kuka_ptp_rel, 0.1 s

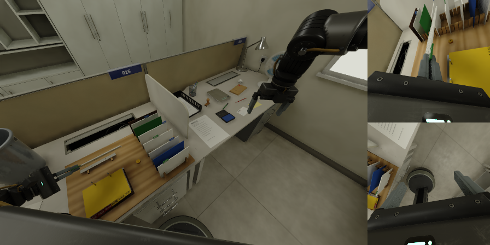R joints 125 28 -126 90 -72 30 147, 569 -285 428, 0 0 -100, 0 -100 0, 110. L joints -22 99 -74 111 65 15 25, 302 529 229, 82 -38 -42, -57 -55 -62, 4. Torso joints 831. Base. Camera 130 10 777, 69 8 -72, 12 -99 0

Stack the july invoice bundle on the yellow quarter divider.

R: PTP_REL {A1 -0.02, A2 0.01, A3 -0.03, A4 -0.06, A5 0.01, A6 0.01, A7 -0.06}
L: PTP_REL {A1 -1.26, A2 -2.83, A3 -1.85, A4 -0.13, A5 3.90, A6 0.24, A7 -5.95}
L: GRIP(0.3)
